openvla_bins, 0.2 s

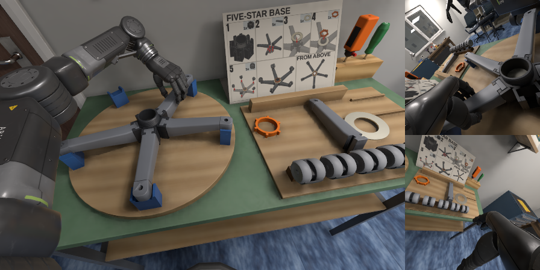R 436 89 117, 7 66 75, 37 -71 60, 96, tips 15 -12 123, 21 106 124, 4 106 125, -13 107 122, -28 104 102. L -101 -127 599, 15 69 71, -86 -26 44, 33, tips 15 -21 125, 21 -70 126, 4 -69 125, -12 -69 122, -27 -69 109. Base. Head 22 39. Camera 430, -7 -66 -75

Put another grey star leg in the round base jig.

128 128 128 128 128 128 255 128 128 128 128 128 128 128 128 128 128 128 128 128 128 128 128 128 128 128 128 128 92 128 132 128 128 126 128 128 127 128 128 127 128 128 127 128 128 128 128 128 128
